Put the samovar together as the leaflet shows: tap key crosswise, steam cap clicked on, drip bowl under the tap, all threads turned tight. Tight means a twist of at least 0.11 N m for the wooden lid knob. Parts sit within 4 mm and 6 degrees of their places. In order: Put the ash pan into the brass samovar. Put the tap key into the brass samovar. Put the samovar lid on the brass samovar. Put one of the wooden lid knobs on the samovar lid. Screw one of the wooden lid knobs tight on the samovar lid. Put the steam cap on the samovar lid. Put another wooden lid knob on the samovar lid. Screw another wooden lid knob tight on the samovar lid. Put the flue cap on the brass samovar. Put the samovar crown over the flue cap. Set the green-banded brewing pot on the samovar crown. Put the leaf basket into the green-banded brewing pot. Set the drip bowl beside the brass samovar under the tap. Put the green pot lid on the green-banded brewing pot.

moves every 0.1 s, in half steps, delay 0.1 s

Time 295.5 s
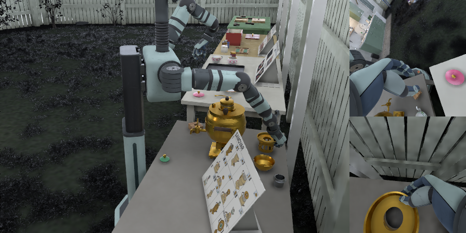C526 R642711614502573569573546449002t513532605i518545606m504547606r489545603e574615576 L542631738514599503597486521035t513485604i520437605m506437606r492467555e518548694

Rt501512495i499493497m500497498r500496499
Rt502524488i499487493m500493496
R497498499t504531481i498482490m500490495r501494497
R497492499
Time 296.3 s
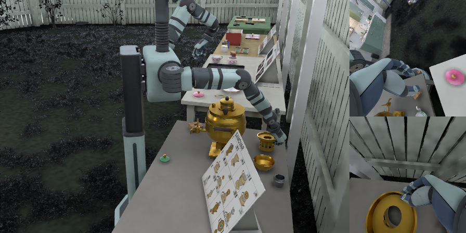C526 R642708614503573569573545449000t513535604i519543605m502545604r489540602e574612575 L542631738514599503597486521035t513485604i520437605m506437606r492467555e518548694

R496478498t504530483i497481490m501491496
hold
R499494498r501496498
hold
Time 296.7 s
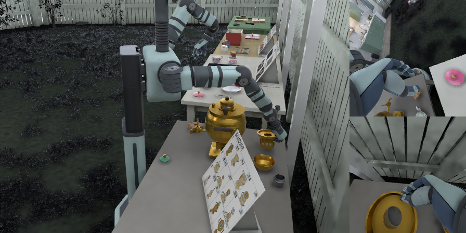C526 R641704614503573569573545449000t513534604i518543605m502545605r490540602e574608575 L542631738514599503597486521035t513485604i520437605m506437606r492467555e518548694

hold
R490476499
R483452496503496501500
R478428495503492501500
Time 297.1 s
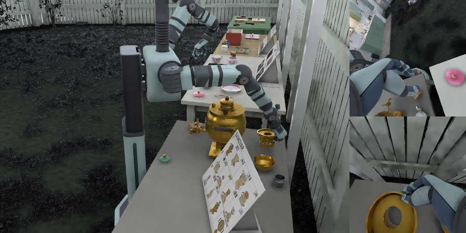C526 R641701614502572569573545450000t513534604i518543605m502544605r490540602e574606575 L542631738514599503597486521035t513485604i520437605m506437606r492467555e518548694

R472416494501490502500
R471408495501490502500
R469408496501490502500
R470408497501490502500
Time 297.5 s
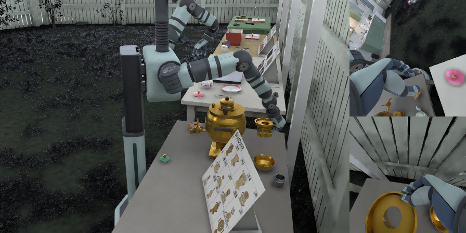C526 R635683613497572569577546455000t513534604i518543605m502544605r490540602e572590570 L542631738514599503597486521035t513485604i520437605m506437606r492467555e518548694

R472408496502490503500
R472408496502490503500e467434485
R471408495503490501500e463436485
R471408495503490501500
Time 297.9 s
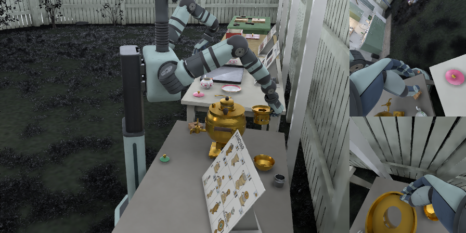C526 R628661613491571570580547462000t513534604i518543605m502544605r490540602e562569565 L542631738514599503597486521035t513485604i520437605m506437606r492467555e518548694

R471408495501488502500
R470408497501488502500
R472410496501490502500
R472408496502490503500
